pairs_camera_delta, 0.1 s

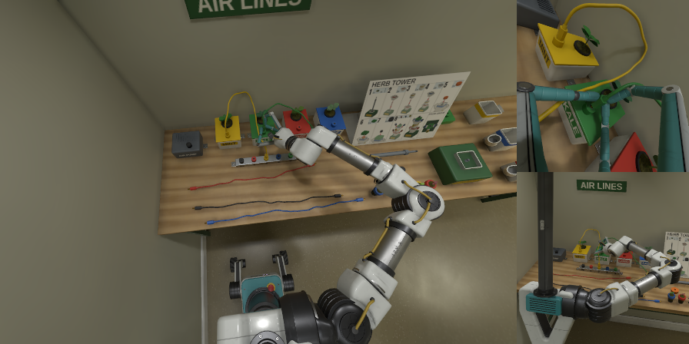R 8 -216 867, -57 -51 65, 69 -72 4, 9, tips 0 -12 167, 8 8 163, -5 8 166. Base. Camera 848, 0 -36 -93

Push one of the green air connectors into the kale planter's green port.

position x=+3 y=+4 z=+7 rotation rx=-0.1 ry=+0.1 rz=+0.0 grip=+7 thumb thumb_x=+0 thumb_y=+23 thumb_z=-16 index index_x=-22 index_y=-16 index_z=-15 middle middle_x=+19 middle_y=-16 middle_z=-18 | base forward=+0 left=+0 turn_left=+0.0
